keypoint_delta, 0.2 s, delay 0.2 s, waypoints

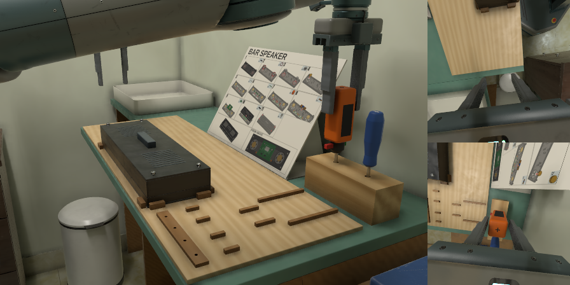R 252 177 781, 0 100 -1, 90 1 44, 58. L -336 215 1333, 0 100 0, -90 0 -44, 70. Base. Camera 1167, 0 31 95, 100 1 0

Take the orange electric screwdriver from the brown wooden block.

R499536499502500500502499501 L500500500498500501499501500 B500500500
